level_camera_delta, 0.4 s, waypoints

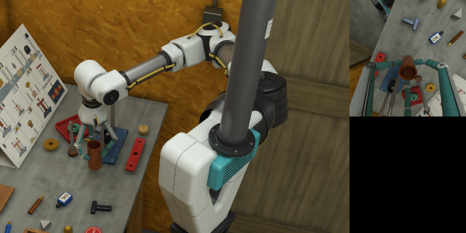R -160 1156 1126, 0 100 0, -98 0 21, 37, tips 0 -25 198, 22 13 199, -21 12 199. Base. Camera 2078, 5 66 75, 100 -8 0

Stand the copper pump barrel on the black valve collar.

R507350541500500500485t500517496i476486491m524486491 B500500500
